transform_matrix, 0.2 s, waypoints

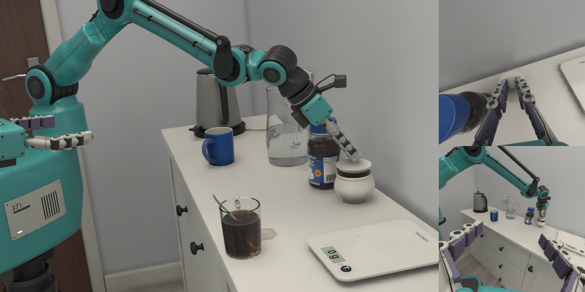R 456 -145 1065, 18 97 -13, 97 -20 -12, 116. L 833 296 918, 46 37 -81, 63 -78 0, 18. Camera 1246 -821 1307, -54 79 -29, 84 54 -9
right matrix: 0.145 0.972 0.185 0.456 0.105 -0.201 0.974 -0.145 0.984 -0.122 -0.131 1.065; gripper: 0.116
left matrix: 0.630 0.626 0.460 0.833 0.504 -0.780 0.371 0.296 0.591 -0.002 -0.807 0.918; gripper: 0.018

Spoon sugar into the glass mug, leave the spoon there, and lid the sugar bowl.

right matrix: 0.144 0.972 0.185 0.456 0.106 -0.201 0.974 -0.145 0.984 -0.121 -0.132 1.065
left matrix: 0.629 0.626 0.461 0.833 0.509 -0.780 0.365 0.295 0.588 0.005 -0.809 0.915; gripper: 0.000
